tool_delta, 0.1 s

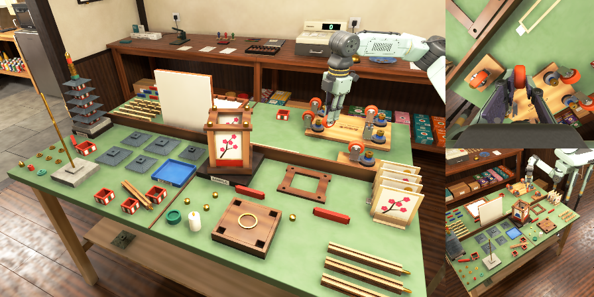R 361 484 903, -1 100 1, -36 -1 93, 20. Base. Camera 642, -3 56 83, 100 5 0

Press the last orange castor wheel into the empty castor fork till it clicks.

R444483495501499536492 B500500500
